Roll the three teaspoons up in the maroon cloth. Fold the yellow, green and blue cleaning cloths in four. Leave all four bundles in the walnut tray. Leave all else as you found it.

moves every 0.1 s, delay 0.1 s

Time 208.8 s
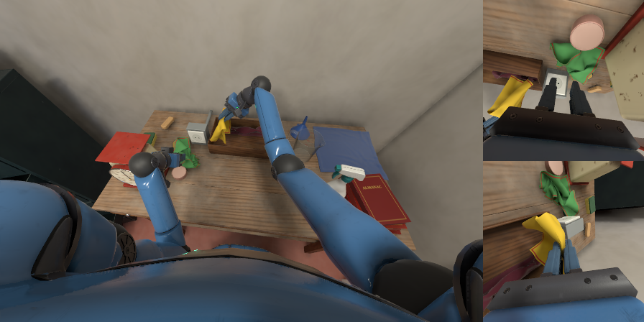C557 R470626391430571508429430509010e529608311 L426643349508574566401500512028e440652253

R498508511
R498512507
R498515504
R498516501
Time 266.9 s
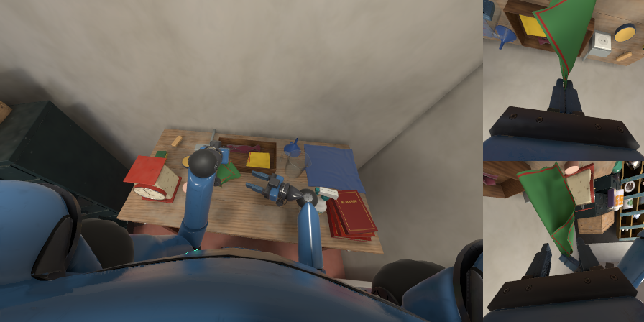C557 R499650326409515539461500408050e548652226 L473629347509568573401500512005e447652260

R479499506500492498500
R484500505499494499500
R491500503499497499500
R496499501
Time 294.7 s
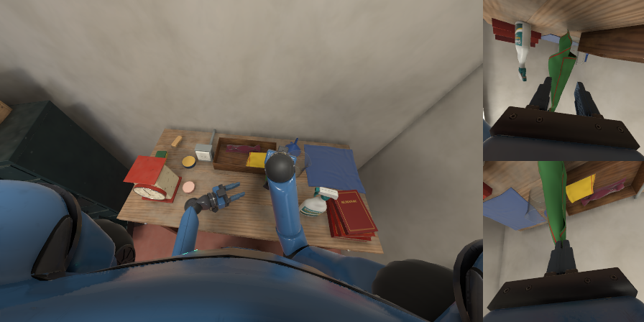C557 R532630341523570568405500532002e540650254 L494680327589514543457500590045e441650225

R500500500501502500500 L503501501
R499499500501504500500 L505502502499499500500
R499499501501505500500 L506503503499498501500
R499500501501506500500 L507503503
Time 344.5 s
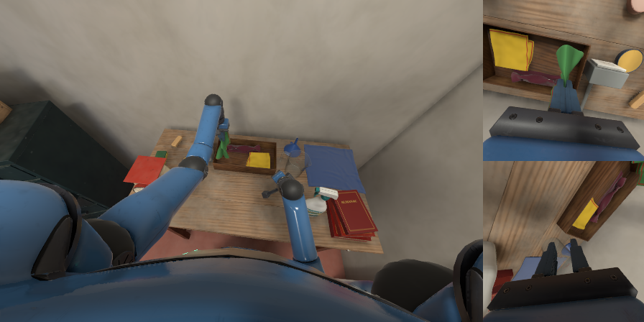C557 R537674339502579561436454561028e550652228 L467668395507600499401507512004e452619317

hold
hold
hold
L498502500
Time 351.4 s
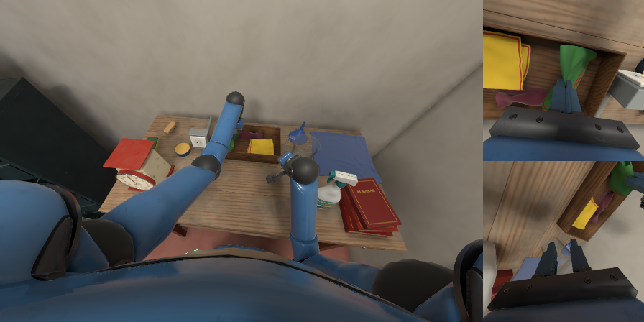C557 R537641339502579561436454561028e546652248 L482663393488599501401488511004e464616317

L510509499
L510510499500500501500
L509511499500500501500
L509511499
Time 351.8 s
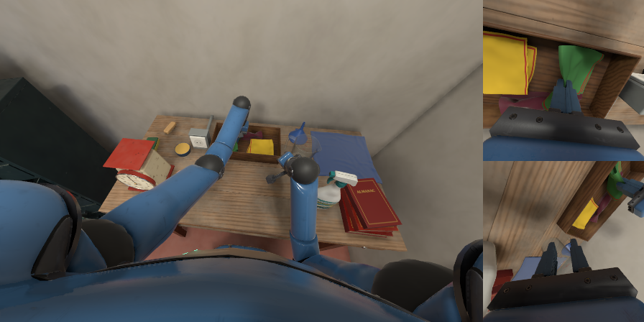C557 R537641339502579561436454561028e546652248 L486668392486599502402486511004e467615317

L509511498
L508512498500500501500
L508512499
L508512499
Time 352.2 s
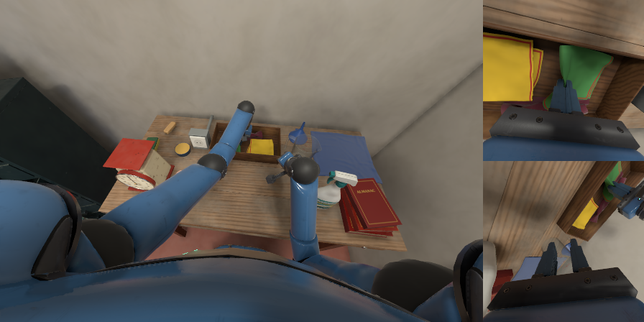C557 R537641339502579561436454561028e546652248 L490673392485599502402485511004e469614317

L507512499
L507513499500500499500
L506512499
L504509499500500499500
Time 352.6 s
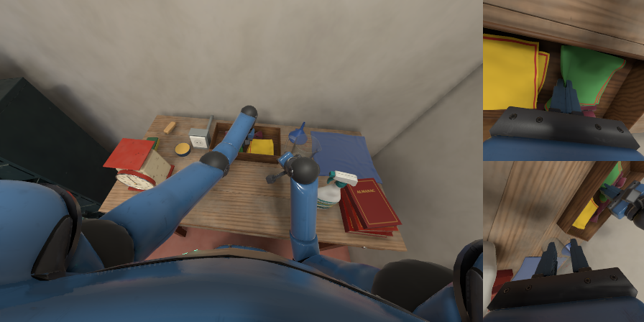C557 R537641339502579561436454561028e546652248 L494680391486599501402486511004e471611318

L503505500
hold
L500500500
hold
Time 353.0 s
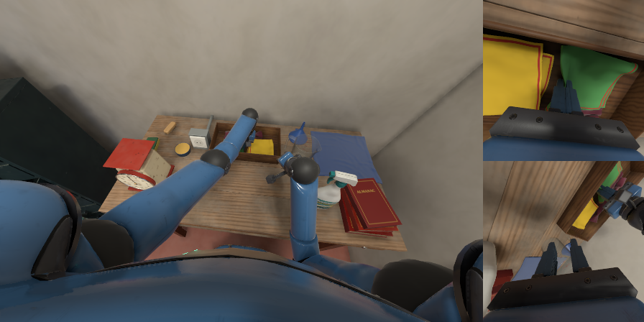C557 R537641339502579561436454561028e546652248 L495681391486599501402486511004e472610318

hold
L500499500
L501497500500500499500
L502493500
L502490499500501498500
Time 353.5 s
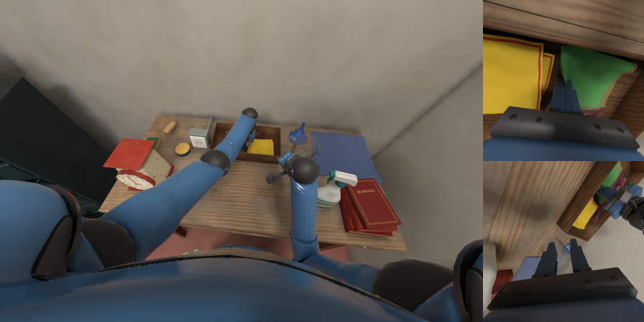C557 R537641339502579561436454561028e546652248 L495681391487599501401487511004e471611318

L503489499500501498500
L504491499500500498500
L507494499499500498500
L508497499499500497500
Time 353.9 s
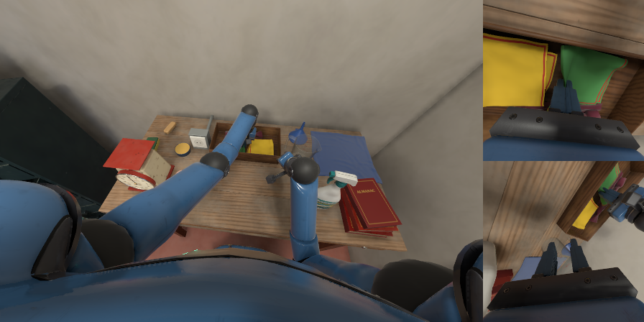C557 R537641339502579561436454561028e546652248 L497676391491600501401491512004e471612317

L508500499500500497500
L506504499500500497500
L505508499
L504509499500500498500
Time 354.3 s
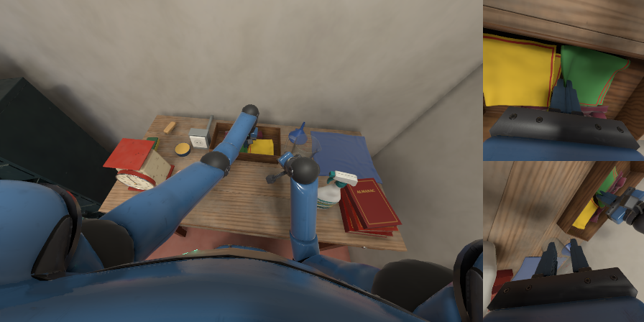C557 R537641339502579561436454561028e546652248 L500678391495600501401495512004e472611317

L503507499500500498500
L501504500
hold
L500500500
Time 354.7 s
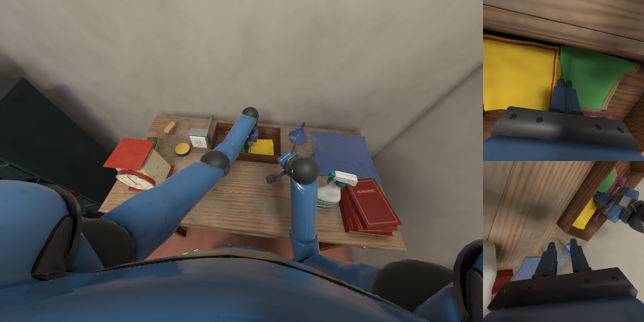C557 R537641339502579561436454561028e546652248 L501680391496600501401496512004e472611317

hold
hold
L500499500500500500522
hold
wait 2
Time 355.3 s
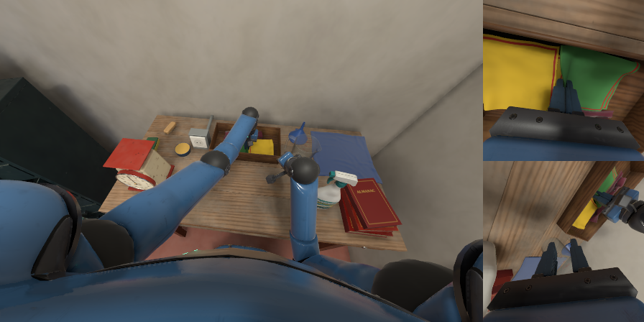C557 R537641339502579561436454561028e546652248 L501680391496600501401496512019e472611317

hold
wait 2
L501499500
L501498500
L501497500
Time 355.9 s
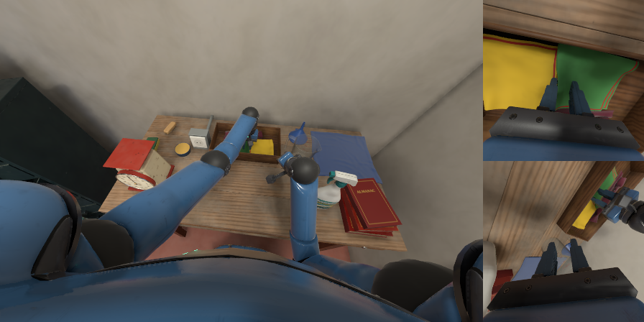C557 R537641339502579561436454561028e546652248 L501680391496600501401496512026e472611318

hold
L500498500
hold
hold
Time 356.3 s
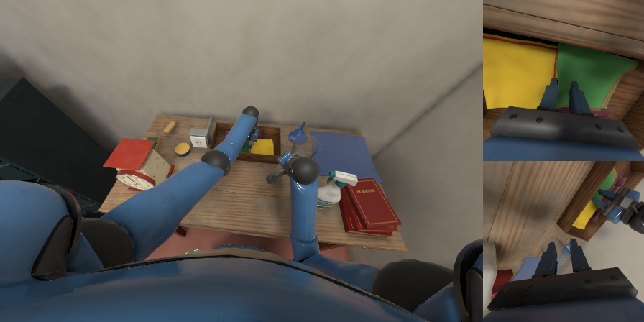C557 R537641339502579561436454561028e546652248 L501679391496600501401496512026e472611318

hold
L500494499500499499500
L501487499
L500477499501500499500
L499468497503500498500
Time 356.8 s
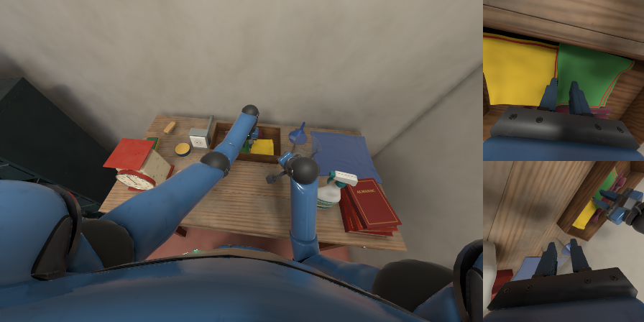C557 R537641339502579561436454561028e546652248 L501675391498600501401497511026e471613316

L497464496505500498500
L494465494507500498500
L491469491509500498500
L487473487512500498500
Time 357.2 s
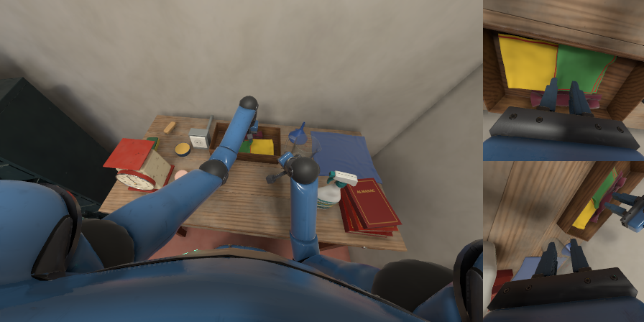C557 R537641339502579561436454561028e546652248 L500661389501600509401500511026e469619312

L484476483514500498500
L482479480515500498500
L481482478515500498500
L480485476515500499500
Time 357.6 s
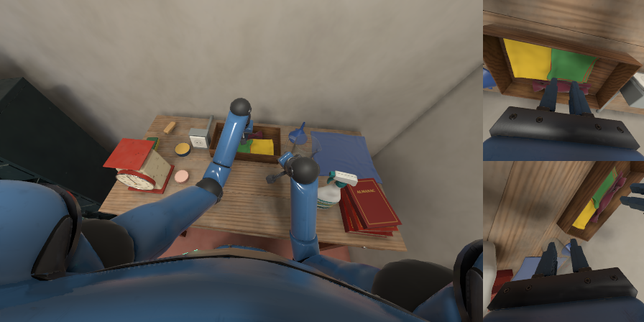C557 R537641339502579561436454561028e546652248 L493649381505595532401501512026e462635296

L479488475514500499500
L479489474513500499500
L479490474512500499500
L480491475511500499500
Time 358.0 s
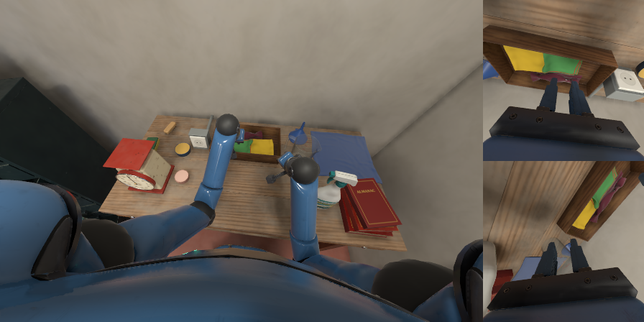C557 R537641339502579561436454561028e546652248 L485644371506587550401501512026e457643284

L485493481509500499500
L491496488505499499500
L496499494502499500500
hold
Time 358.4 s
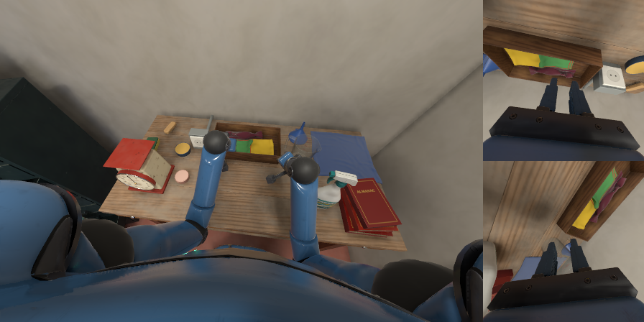C557 R537641339502579561436454561028e546652248 L478641362508579561401501511026e451649272

hold
hold
R501493501502500500504
R502485504504500501500
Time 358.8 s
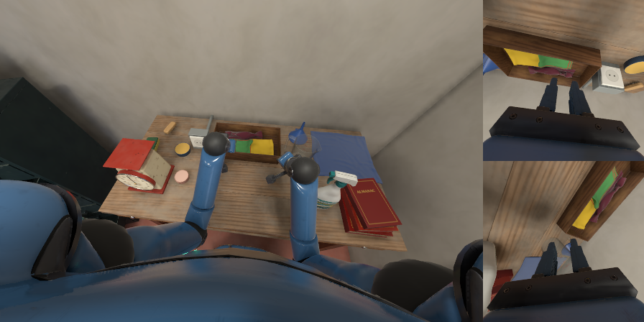C557 R537641339502579562436453561028e546652248 L478641362507579561401500511026e451649271

R504472508507499503500
R507462512509499505500
R513460512510500503500
R519463511509501500500
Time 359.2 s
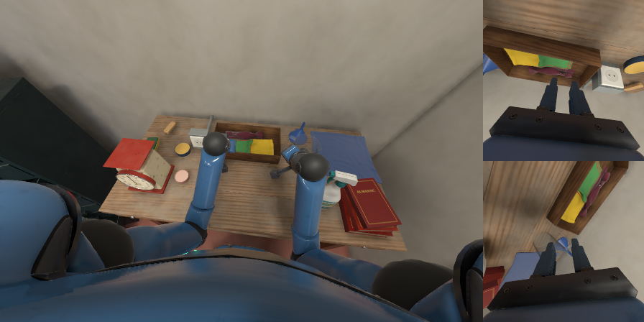C557 R540627343497571570438443555032e547650257 L478641362507579561401500511026e451649272

R527468509507502497500
R534473507506503494500
R538475506505503493500
R540477505504504492500
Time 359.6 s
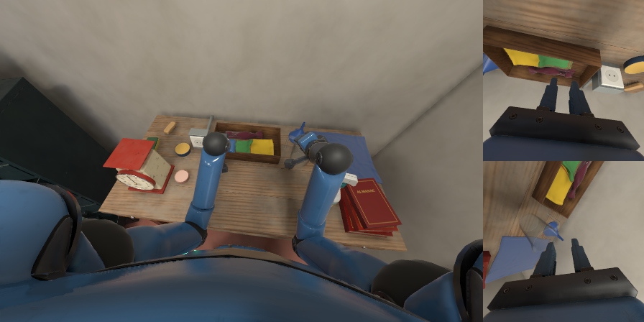C557 R553614347504563578436442550032e550647266 L478641362507579561401500511026e451649272

R541480503504504491500
R542483500503504491500
R543488495500505491500
R544492491498505491500
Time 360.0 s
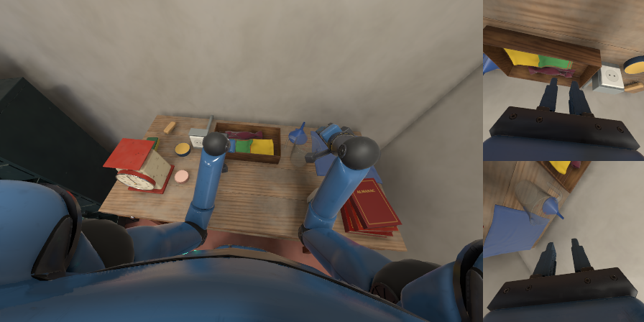C557 R572605348516558580432448552032e557645271 L478641362507579561401500511026e451649272

R545495488498505491500
R545496487497505491500
R545497487497506491500
R545498487496506491500
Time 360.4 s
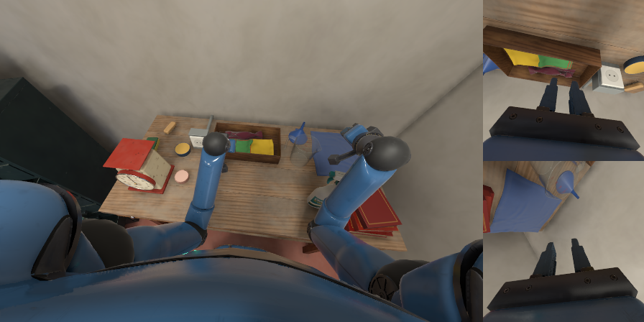C557 R592603343530558576430460559032e564644272 L478641362507579561401500511026e451649272

R544501487495505493500
R543504486494504494500
R542508485493504495500
R542511484492504497500
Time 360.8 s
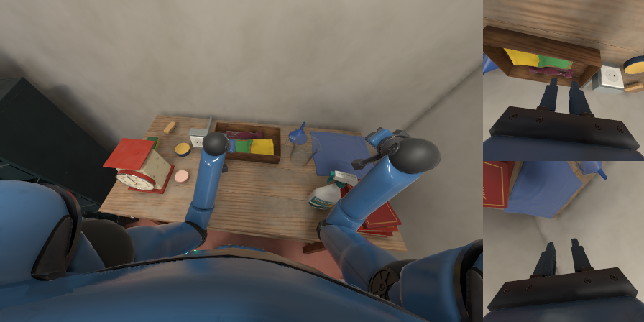C557 R612604337541560569430472566032e572642270 L478641362507579561401500511026e451649272

R542511484491504497500
R541511485491504497500
R541512485491504497500
R540513485491503498500
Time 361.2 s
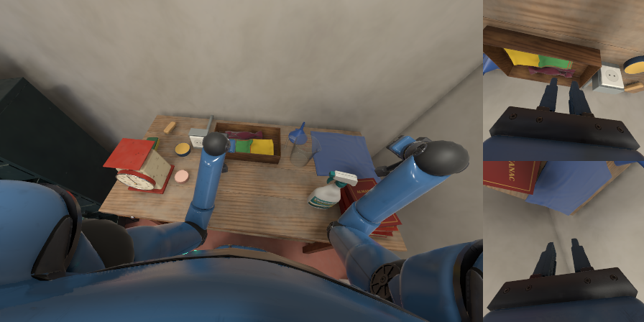C557 R630610330547567557433484573032e579641268 L478641362507579561401500511026e451649272

R538517489491503500500
R535522495491503502500
R531527500490502506500
R528531505489501508500
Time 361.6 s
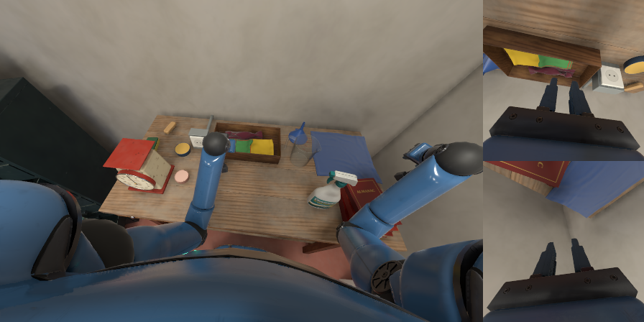C557 R647619326548575545436494577032e585638268 L478641362507579561401500511026e451649272

R526533507489500509500
R525534508490500510500
R525534508490501510500
R524535508490501510500
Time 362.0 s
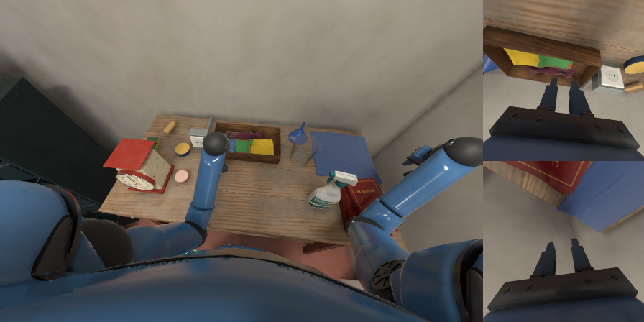C557 R659634329535588531437497578032e592632272 L478641362507579561401500511026e451649272

R519536510491500509500
R513537512492500509500
R508539514493500508500
R504540515493500508500
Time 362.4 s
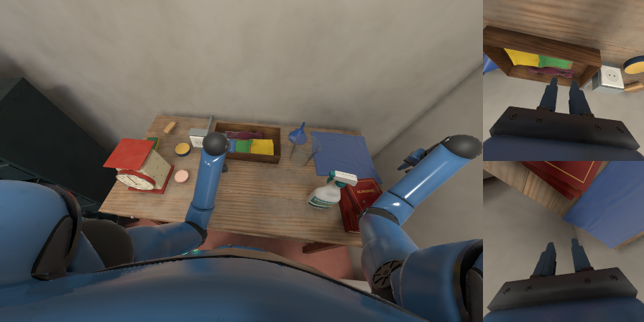C557 R667650334522596518438499578032e598625277 L478641362507579561401500511026e451649272

R503540516493500508500
R503538516494500507500
R502529512496500505500
R500517508498500503500
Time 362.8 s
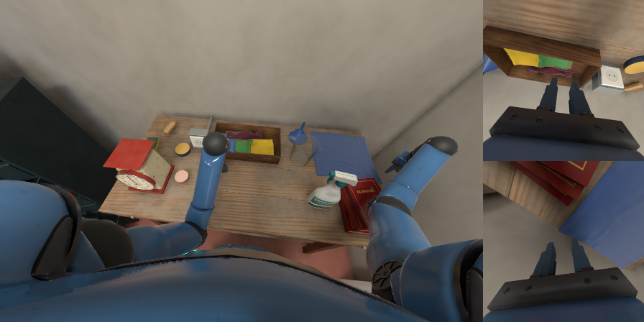C557 R669668340510599508438500578032e603616283 L478641362507579561401500511026e451649271

R499507504
R499501501500500500500
hold
hold
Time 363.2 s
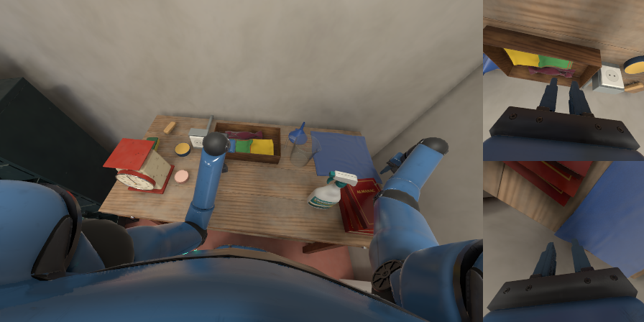C557 R669671341508599507438500578032e604614285 L478641362507579561401500511026e451649272

R500503501
R500507501
R500513501
R501519502
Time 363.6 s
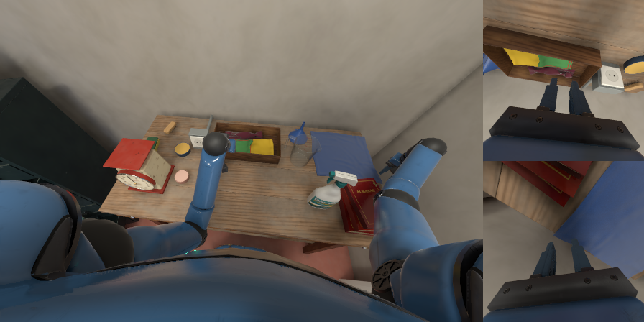C557 R669673342508599507438500578032e604614285 L478641362507579561401500511026e451649272

R501521503
R500520503
R500515501
R500509501
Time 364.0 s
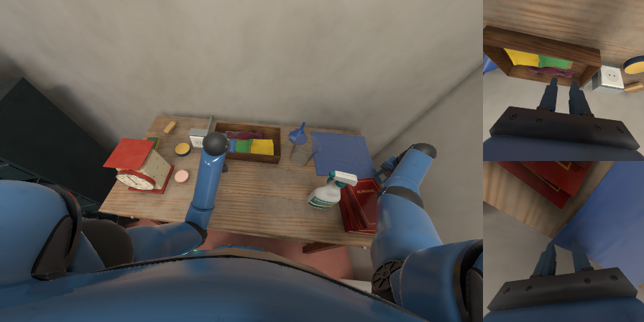C557 R669683343508599506438500578032e606610286 L478641362507579561401500511026e451649272

hold
hold
hold
hold
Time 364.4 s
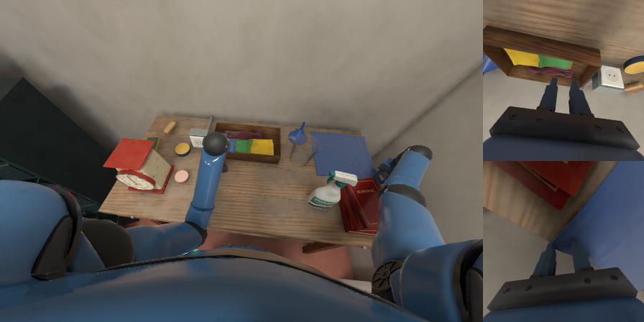C557 R669684343509599507438500578032e606610287 L478641362507579561401500511026e451649272

R500501500
R500502500
R501502500
R500502500
R500502499
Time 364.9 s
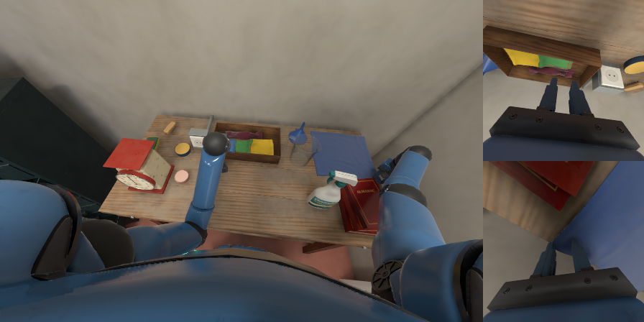C557 R669685343508599507438500578032e607609287 L478641362507579561401500511026e451649272

hold
hold
R500502500500500500497
R500503500
hold
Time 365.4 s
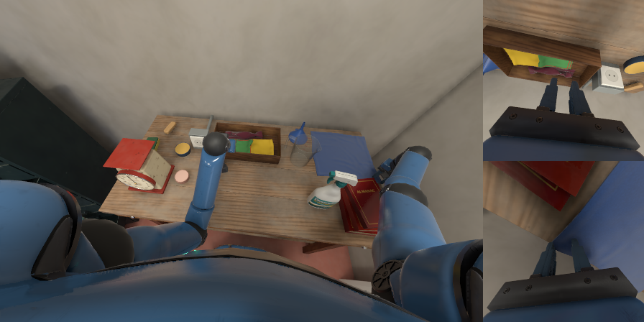C557 R670685343508599507438500578032e607609287 L478641362507579561401500511026e451649272

R500503499500500500497
hold
R500503499499500500497
hold
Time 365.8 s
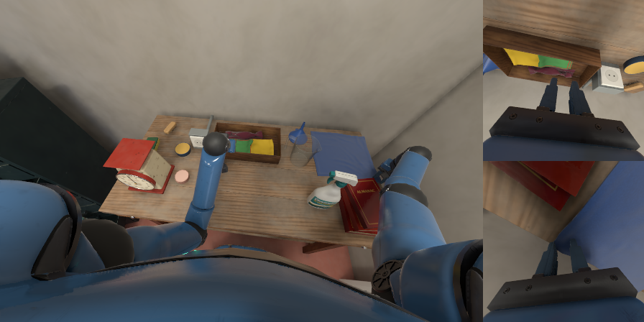C557 R670685343508599507438500578025e607609287 L478641362507579561401500511026e452649272

R500503500500500500497
hold
R500503499500500500497
hold
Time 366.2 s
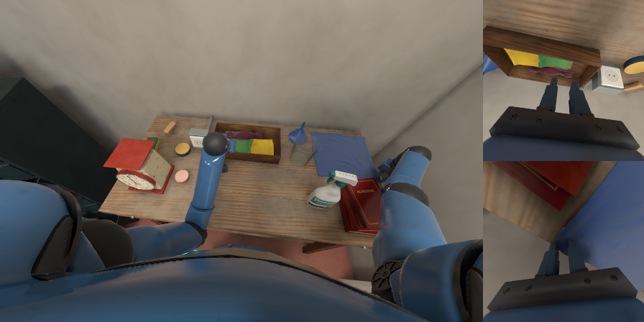C557 R670685344509599507438500578019e607608287 L478641362507579561401500511026e452649272

R500504499499500500497
hold
R500504500500500500497
hold
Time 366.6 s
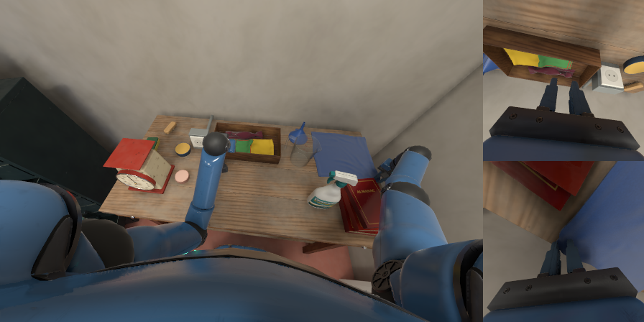C557 R670685344509599507438500578014e607608288 L478641362507579561401501511026e452649272

R500503499500500500497
R500504499
R500504499500500500497
R500504499
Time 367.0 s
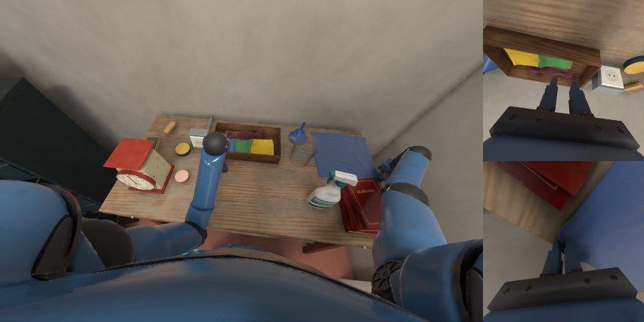C557 R670685344509599507438500578008e607608287 L478641362507579561401500511026e452649272

R500504499499500500497
hold
R500505499
hold
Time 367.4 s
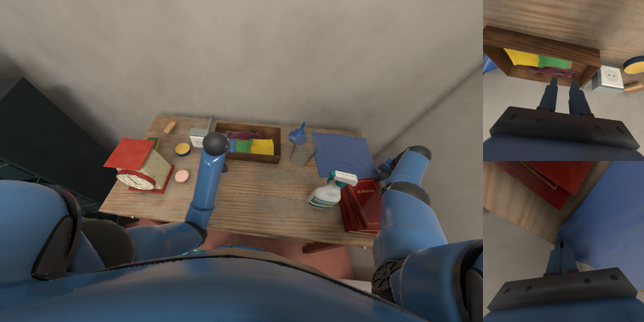C557 R670685344509599507438500578004e607607288 L478641362507579561401501511026e452649272

R500504499
R500504499500500501507
hold
R500505499
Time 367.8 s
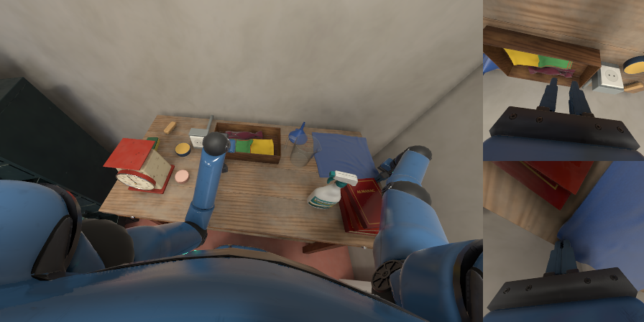C557 R670685344508599507438500578004e608607288 L478641362507579561401500511026e452649272

hold
R500504499
hold
hold
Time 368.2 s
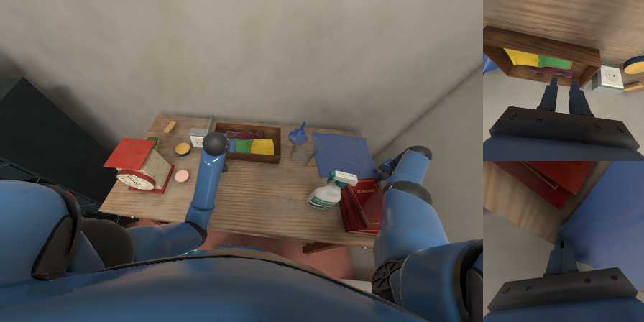C557 R670685344508599507438500578004e608607288 L478641362507579561401501511026e452649272

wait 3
R500502500500500500490
R500503499
hold
R500502499
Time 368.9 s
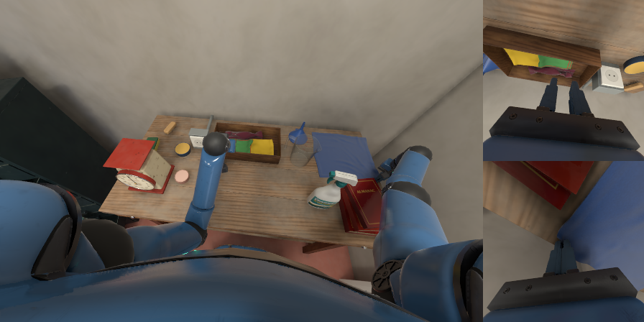C557 R670685344508599507437499578004e607607288 L478641362507579561401500511026e452649272

hold
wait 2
R500500499 L501498500
R500495499e498496499 L501493500e500494500
R500489499e499487500 L500487500e499486499
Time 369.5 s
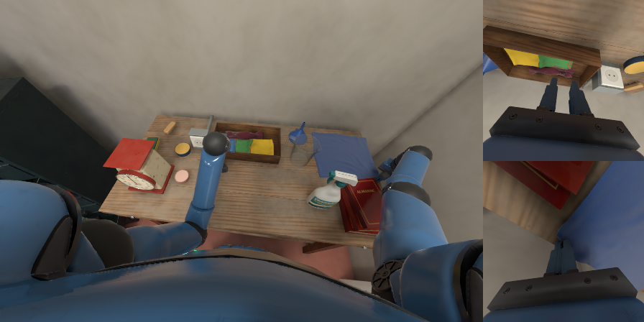C557 R670685343508599507438500578003e607608287 L478641362507579561401500511026e452649272

R500481500e499482500 L500481500e500481500
R499475499e498484499 L499476499e501479503
R499474500e498484499 L499474499e501479503
R499479500e499481500 L500479500e500480501
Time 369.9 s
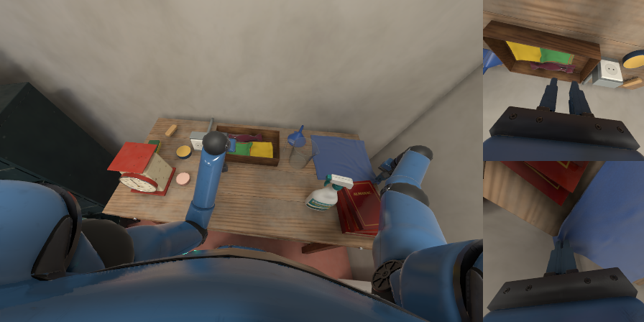C557 R670684343508599507438500578003e606608287 L478639362507579561401500511026e452647273

R500480500e500480500 L500481501e500480500
R501479500e500480500 L500480500e500480500
R500481500e500480500 L500481500e499481499
R500482500e500480501 L500482500e499481499
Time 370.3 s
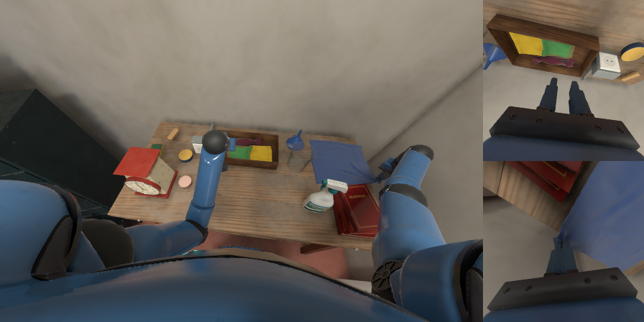C557 R669683343508599507438500578002e606608287 L478639362507579561401500511026e452647273

R500480500e499481500 L500480499e500481500
R500480499e499482500 L500481499e500481499
R499481499e499481500 L500481500e499481499
R500480500e500480500 L500481500e499480499
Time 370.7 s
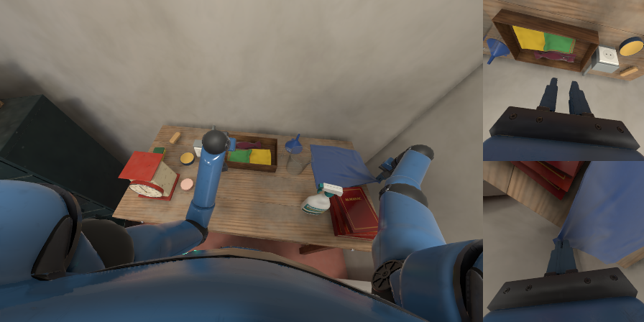C557 R669683343508599507438500578002e606608287 L478639362507579561401500511026e452647273

R500482500e500479501 L500482500e499481499
R500487500e501477502 L499487500e498482495
R500493500e501485502 L499493500e498489496
Re499495501
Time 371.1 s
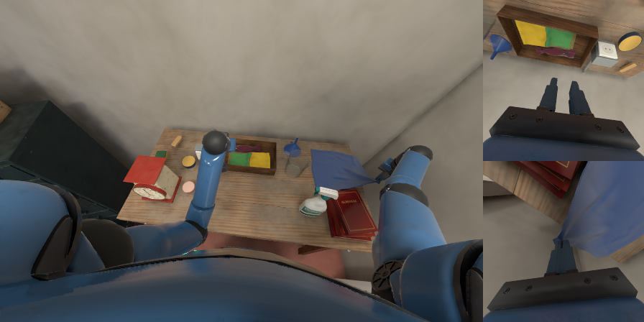C557 R669685343508599507438500578002e607608287 L478641362507579561401500511026e451649272

hold
R500499500
hold
L500499499
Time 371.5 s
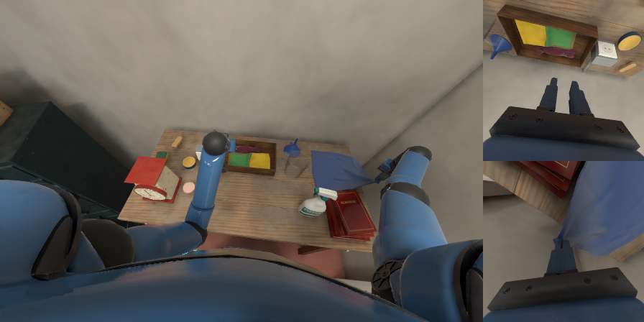C557 R669685343508599507438500578002e607608287 L478641362507579561401500511026e451649272

hold
L500499499500500500524
R499496501501501499500 L500500500500501500500
R496492504502501498500 L500501500501502499500
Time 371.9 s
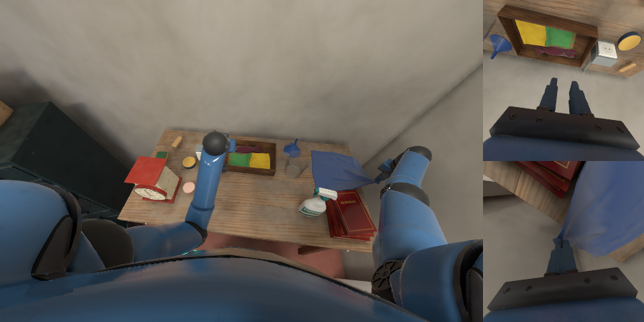C557 R669685343508599507438500578002e606610287 L478641362507579561401500511026e451649272

R490484508504501497500 L500503499501503499500
R485474512506501496500 L499504498501505499500
R481469513507501495500 L499505498502506498500
R480467514508501495500 L499505498502507497500
